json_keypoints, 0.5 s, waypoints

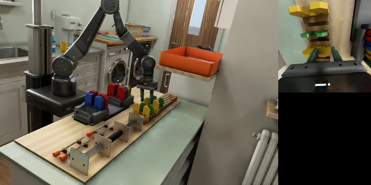R 536 176 90, 12 0 -99, -99 1 -12, 46. Base. Camera 1011 -914 573, -41 84 -35, 87 48 14
{"arm": {"points": [520.7, 176.2, 209.0, 568.5, 176.2, 94.1, 502.9, 176.5, 85.8]}, "base": [0.0, 0.0, 0.000]}

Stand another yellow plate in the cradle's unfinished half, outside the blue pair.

{"arm": {"points": [512.4, 176.3, 209.3, 550.8, 176.3, 93.1, 503.3, 176.5, 87.2]}, "base": [0.0, 0.1, 0.000]}
